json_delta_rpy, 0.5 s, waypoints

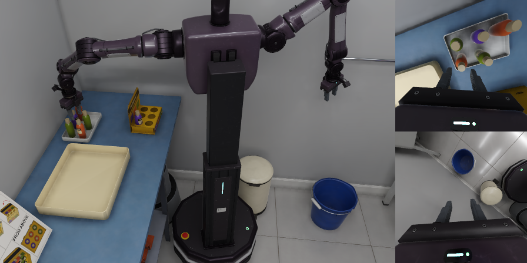R 135 -598 1043, 14 -21 -97, -45 86 -26, 44. L 260 697 960, 0 0 -100, 80 -60 0, 44. Base. Camera -1246 249 2109, 74 -9 -66, -13 -99 -1

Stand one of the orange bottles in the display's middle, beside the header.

{"right": {"position": {"x": 0.4, "y": 0.3, "z": 0.1}}, "left": {"position": {"x": -0.8, "y": -4.0, "z": -44.9}, "rotation": {"roll": -0.1, "pitch": 0.2, "yaw": 0.1}}, "base": {"forward": 0.1, "left": 0.0, "turn_left": 0.0}}
